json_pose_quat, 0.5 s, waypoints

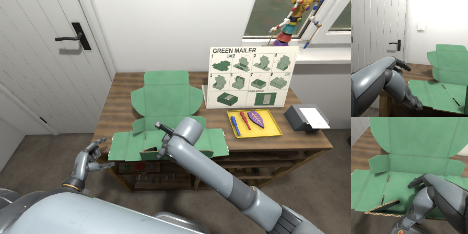R 395 146 815, -39 42 -82, 91 3 -42, 63, tips 18 -9 122, 28 97 126, 6 44 75, -13 40 66. L 306 357 833, 75 -33 -58, -63 -63 -46, 60, tips 17 6 123, 28 -98 125, 6 -44 75, -13 -40 67. Base. Head 15 52. Camera 121 19 1404, 60 16 -79, 26 -97 0
{"right": {"position": [0.395, 0.146, 0.815], "rotation": [0.301, -0.695, -0.653, -0.001], "gripper": 0.063, "thumb": [0.018, -0.009, 0.122], "index": [0.028, 0.097, 0.126], "middle": [0.006, 0.044, 0.075], "ring": [-0.013, 0.040, 0.066]}, "left": {"position": [0.306, 0.357, 0.833], "rotation": [0.041, -0.778, 0.427, -0.459], "gripper": 0.060, "thumb": [0.017, 0.006, 0.123], "index": [0.028, -0.098, 0.125], "middle": [0.006, -0.044, 0.075], "ring": [-0.013, -0.040, 0.067]}, "base": [0.000, 0.000, 0.000], "head": [0.262, 0.908]}

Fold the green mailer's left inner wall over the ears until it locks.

{"right": {"position": [0.392, 0.145, 0.805], "rotation": [0.306, -0.697, -0.648, 0.016], "gripper": 0.060, "thumb": [0.018, -0.008, 0.122], "index": [0.027, 0.092, 0.127], "ring": [-0.013, 0.040, 0.067]}, "left": {"position": [0.286, 0.372, 0.797], "rotation": [0.155, -0.759, 0.386, -0.500]}}
